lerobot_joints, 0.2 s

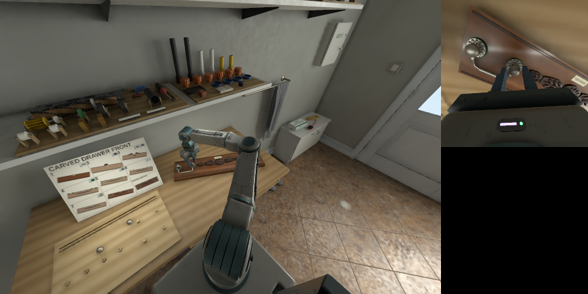R joints 64 86 84 91 -86 84 24, 586 -199 62, -1 1 -100, 5 -100 -1, 32. Torso joints 589. Base. Camera -14 94 768, 55 -50 -67, -67 -74 0
{"j1.pos": 64.0, "j2.pos": 86.2, "j3.pos": 84.0, "j4.pos": 91.4, "j5.pos": -85.8, "j6.pos": 84.0, "j7.pos": 23.9, "grip.pos": 29, "t1.pos": 588.9, "forward.pos": 0.0, "left.pos": 0.0, "turn_left.pos": 0.0}

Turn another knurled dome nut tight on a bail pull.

{"j1.pos": 64.1, "j2.pos": 87.3, "j3.pos": 84.9, "j4.pos": 91.5, "j5.pos": -87.2, "j6.pos": 85.0, "j7.pos": -3.5, "grip.pos": 29, "t1.pos": 590.9, "forward.pos": 0.0, "left.pos": 0.0, "turn_left.pos": 0.0}
